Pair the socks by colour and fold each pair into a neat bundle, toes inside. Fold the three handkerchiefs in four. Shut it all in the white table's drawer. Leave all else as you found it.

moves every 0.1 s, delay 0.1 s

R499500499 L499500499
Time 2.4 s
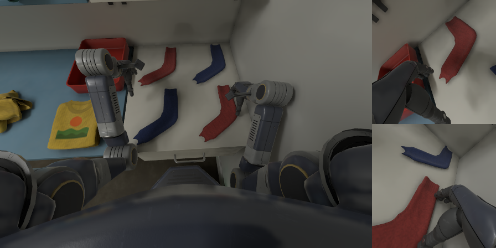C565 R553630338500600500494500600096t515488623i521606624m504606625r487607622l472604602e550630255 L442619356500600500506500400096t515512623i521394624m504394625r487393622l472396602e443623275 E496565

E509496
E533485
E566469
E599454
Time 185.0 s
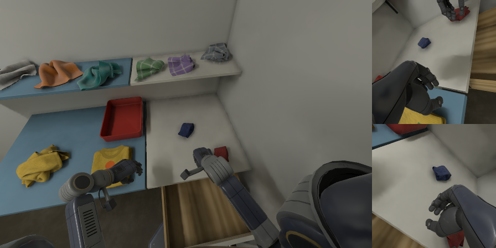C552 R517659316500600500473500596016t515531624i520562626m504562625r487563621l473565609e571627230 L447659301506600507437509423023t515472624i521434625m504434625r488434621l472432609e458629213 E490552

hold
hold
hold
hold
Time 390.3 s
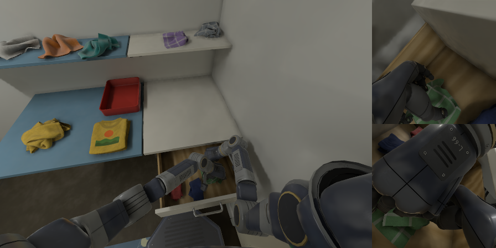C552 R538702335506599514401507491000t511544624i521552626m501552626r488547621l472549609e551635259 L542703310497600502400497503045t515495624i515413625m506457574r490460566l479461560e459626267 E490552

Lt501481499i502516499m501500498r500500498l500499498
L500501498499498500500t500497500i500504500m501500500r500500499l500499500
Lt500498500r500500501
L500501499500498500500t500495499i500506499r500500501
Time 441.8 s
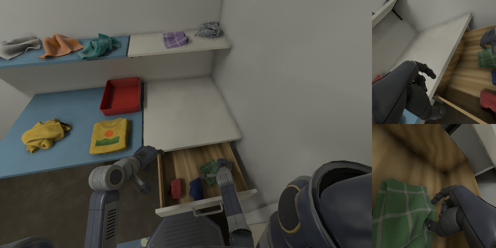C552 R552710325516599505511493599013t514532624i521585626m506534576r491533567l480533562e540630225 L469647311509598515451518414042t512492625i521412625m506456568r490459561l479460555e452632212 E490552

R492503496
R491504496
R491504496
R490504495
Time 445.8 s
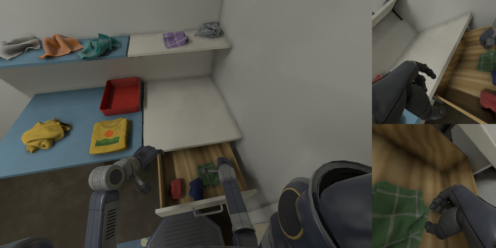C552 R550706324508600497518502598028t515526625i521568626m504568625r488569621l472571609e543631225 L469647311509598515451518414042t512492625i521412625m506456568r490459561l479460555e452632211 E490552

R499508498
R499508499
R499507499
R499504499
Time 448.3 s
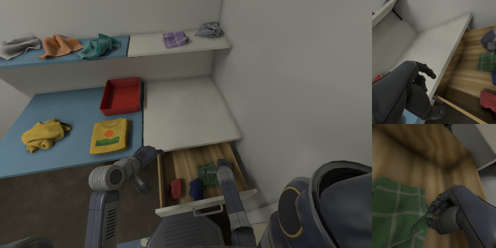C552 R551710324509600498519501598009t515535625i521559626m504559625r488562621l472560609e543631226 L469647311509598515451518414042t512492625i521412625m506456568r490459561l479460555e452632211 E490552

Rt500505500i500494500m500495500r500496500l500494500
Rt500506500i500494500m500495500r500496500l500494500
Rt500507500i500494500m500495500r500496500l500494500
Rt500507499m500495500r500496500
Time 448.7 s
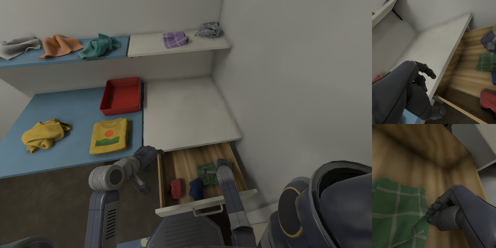C552 R551710324509600498519501598000t515540625i521553626m504553626r488556621l472552610e543631226 L469647311509598515451518414042t512492625i521412625m506456568r490459561l479460555e452632211 E490552

Rt500507499i500498499m500495500r500496500
Rt502520493i499489495m500494497r500493500
Rt505535484i497481491m501490494
R500503498t507546473i496476487m501487492
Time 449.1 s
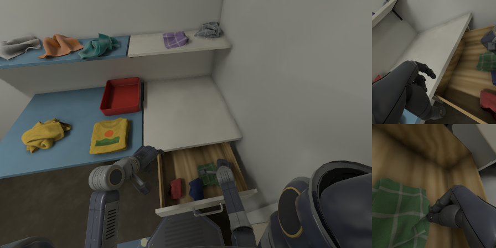C552 R550710324508600497519501598000t513543626i522548625m504549626r488550622l472549610e543631226 L469648311509598515451518414042t512492625i521412625m506456568r490459561l479460555e452632211 E490552

Rt508545474
Rt508542475m501487493
R499503499i496478488
hold
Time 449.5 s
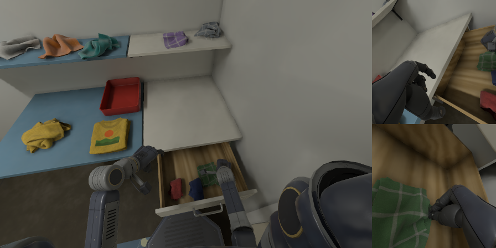C552 R550710324508600497519501598000t513549624i522547625m504550626r488547621l472549610e543631226 L469647311509598515451518414042t512492625i521412625m506456568r490459561l479460555e452632211 E490552

hold
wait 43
R500499499t508538477m503488493
R501494499t506524487i498490495m502495496r499506501l499506501
R500489500500499500500t504495499i500509501m501511500r498515501l498517501
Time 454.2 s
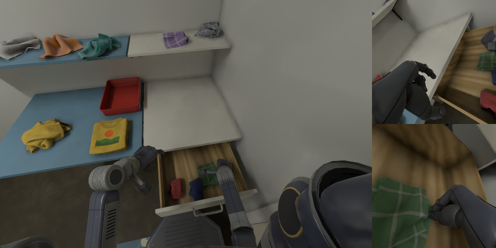C552 R551710324508600497519502598000t512549623i521548625m502549626r488547621l472549610e543631226 L469647311509598515451518414042t512492625i521412625m506456568r490459561l479460555e452632211 E490552

R499487500500496500500t503474502i500519501m501519500r499521501l499522500
R499489501499491499500t503471502i501520501m501519500r500519500l501519499
R498492501499487499500t503475502i500515500m501514500r501511499
R497493501499485499500i500510500m501507500r501507499l501506499
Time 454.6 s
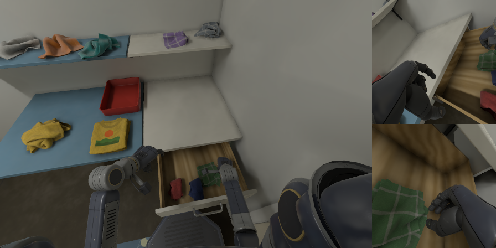C552 R551705324510599497509503600025t515528625i522566626m503568626r487569622l472572610e544631225 L469647311509598515451518414042t512492625i521412625m506456568r490459561l479460555e452632211 E490552

R496493501499485499500
R495493502499485498500r500502500
R495494502499484498500
R494495501499484499500
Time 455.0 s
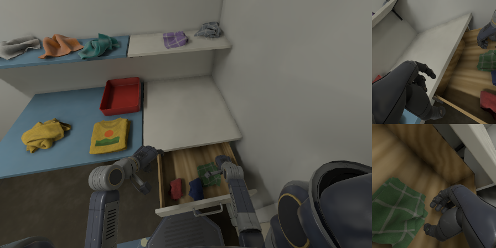C552 R549701325512599497486504599037t515521624i521573626m504573626r487574621l472575609e547631225 L469647311509598515451518414042t512492625i521412625m506456568r490459561l479460555e452632211 E490552

R494495501499485499500
R494496501498485499500
R494497502498484499500
R494498502499484498500
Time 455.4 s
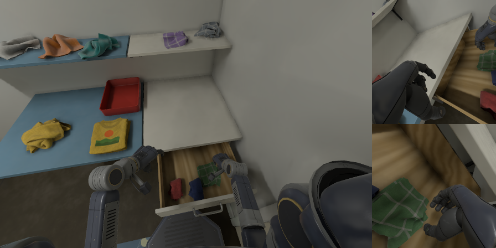C552 R547699326514599498463507592037t515521624i521573626m504573626r487574622l472576609e550632227 L469647311509598515451518414042t512492625i521412625m506456568r490459561l479460555e452632211 E490552

R494498501499485498500
R494498501499485499500
R494499502499485499500
R495500501499485499500
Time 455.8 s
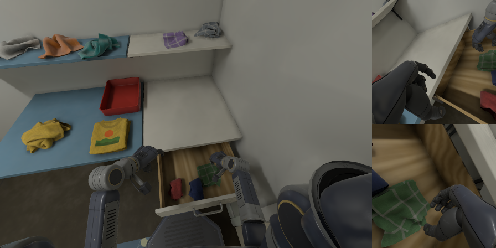C552 R545699327516599500444509583037t515521624i521573626m504573626r487574622l472576609e551633231 L469647311509598515451518414042t512492625i521412625m506456568r490459561l479460555e452632211 E490552

R496500501500484500500
R496500501501484501500
R495500502501485501500
R496501501501485500500
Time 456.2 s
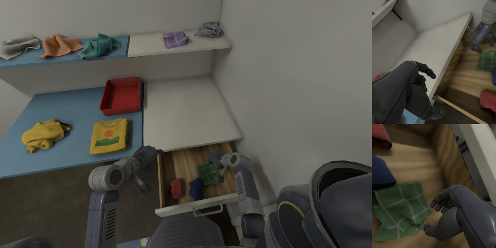C552 R544698328516599504426509567037t515521624i521573626m504573626r487574622l472576609e550634235 L469647311509598515451518414042t512492625i521412625m506456568r490459561l479460555e452632211 E490552

R496500501501484500500
R496501501500485501500
R496501502501485501500
R496501502501485501500
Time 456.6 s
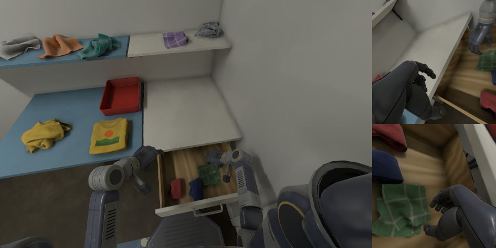C552 R542699329513599509411507545037t515521624i521573626m504573626r487574622l472576609e550635240 L469647311509598515451518414042t512492625i521412625m506456568r490459561l479460555e452632211 E490552

R496501502501484501500
R496501501501484501500
R496501501501485501500
R496502502500485500500
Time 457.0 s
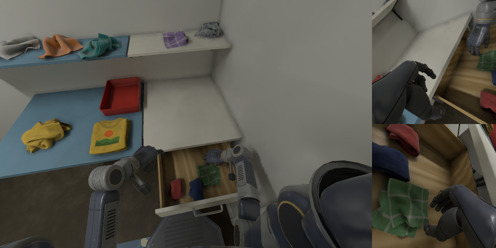C552 R540699330509599513403506525037t515521624i521573626m504573626r487574622l472576609e549636246 L469647311509598515451518414042t512492625i521412625m506456568r490459561l479460555e452632211 E490552

R496503502500485500500
R496503502501485501500
R496503502501485501500
R496503502501486501500
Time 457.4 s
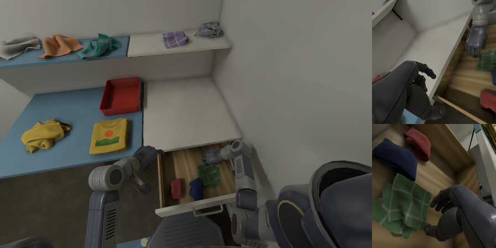C552 R538700332504599516400504499037t515521624i521573626m504573626r487574622l472576609e548636253 L469647311509598515451518414042t512492625i521412625m506456568r490459561l479460555e452632211 E490552

R496503502501487500500
R497502502501489500500
R498502501500492500500
hold
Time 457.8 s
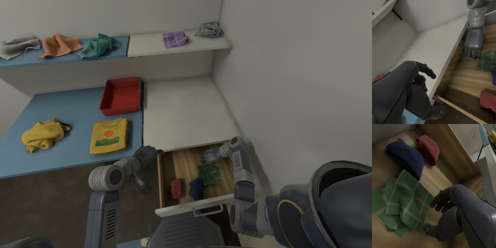C552 R537701333500598518402504481037t515521624i521573626m504573626r487574622l472576609e548635259 L469647311509598515451518414042t512492625i521412625m506456568r490459561l479460555e452632211 E490552

R499500499500499500500
hold
hold
R499503499499501501500
R499505500499502501500
